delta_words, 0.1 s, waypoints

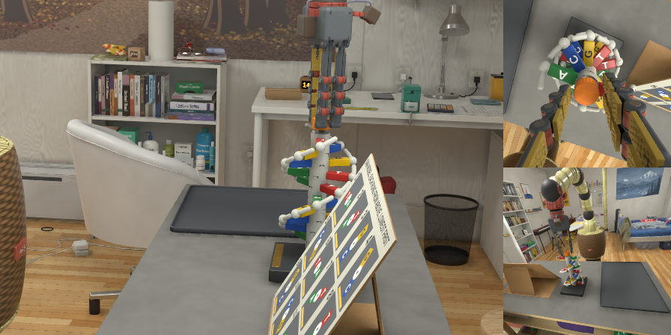R 126 243 1397, 0 100 0, 36 0 -93, 38. Camera 527, 1 24 97, 100 -3 0

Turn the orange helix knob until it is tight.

R right 0 ccw 37
